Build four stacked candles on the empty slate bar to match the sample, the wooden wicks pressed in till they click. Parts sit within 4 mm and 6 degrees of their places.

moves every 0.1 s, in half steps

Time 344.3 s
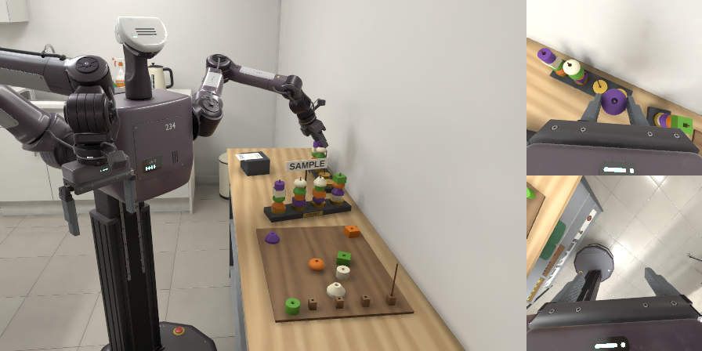C523 R424600421500600500438500422110e349525438 L565627642550582527548500412044e458552632

L493522577500484500500
L495518544500492500500
L495512519502496499500
L497506506
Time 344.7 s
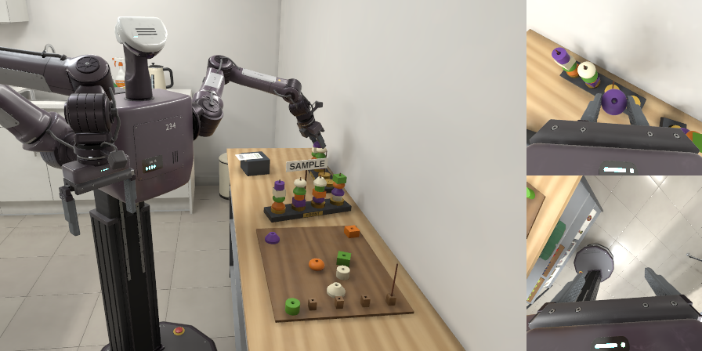C523 R424600421500600500438500422110e349525438 L565631651549582531553500415044e459553632

L497502502
hold
hold
hold
L513500511
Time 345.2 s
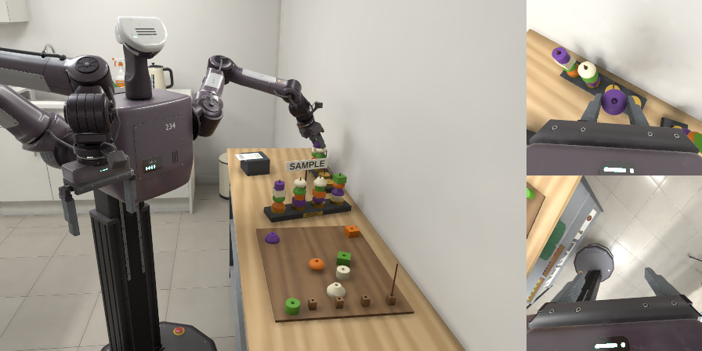C523 R424600421500600500438500422110e349525438 L565632651549582531553500415044e459554632

L529504523e531516503
L541510528
L541514528
L526518518
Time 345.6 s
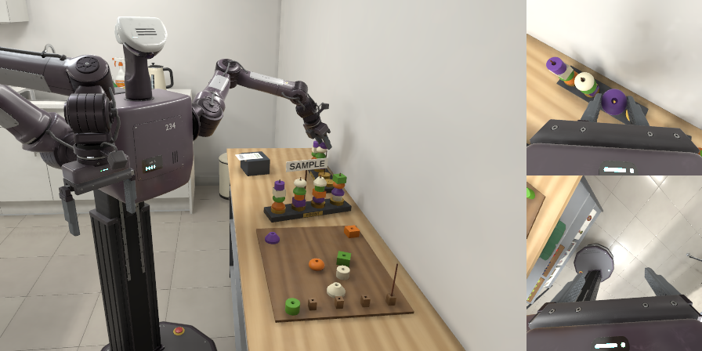C523 R424600421500600500438500422110e349525438 L573634657548582530553500415044e467557632

L507524508
L497536502
L497550499
L499570498
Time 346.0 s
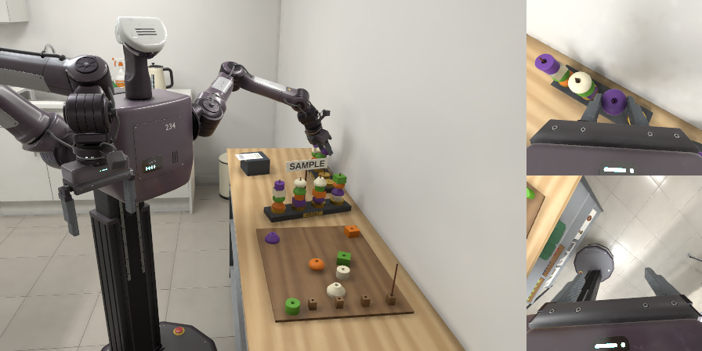C523 R424600420500600500438500422110e349526438 L574643658549582531553500415044e470559632

L500584500
L498582501
L496570500
L495548498e516520500
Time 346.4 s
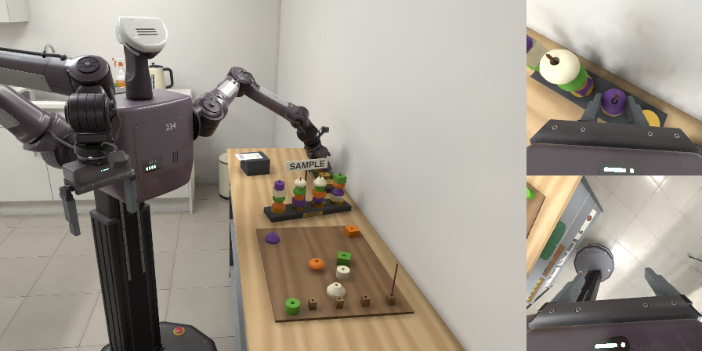C523 R424600421500600500438500422110e349526438 L575661658549582531553500415044e476564632

L495528498e510518501
L495512498
L497502499
hold
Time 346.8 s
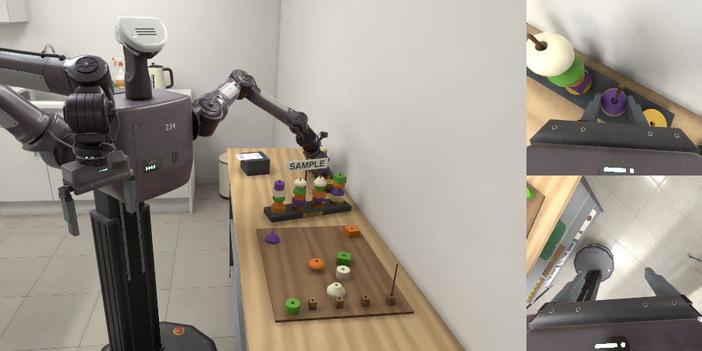C523 R424600420500600500438500422110e349526438 L574665658549582531553500415044e477566632

hold
L497500499500500500515
hold
hold
hold
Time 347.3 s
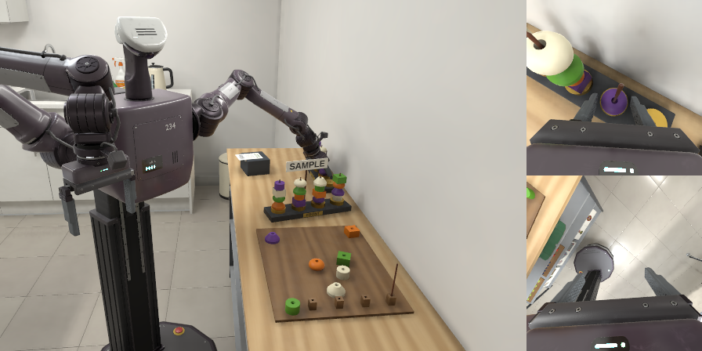C523 R424600421500600500438500422110e349526438 L574665658549582531553500415059e477566632

hold
hold
L497486499
L497468499
L498442497
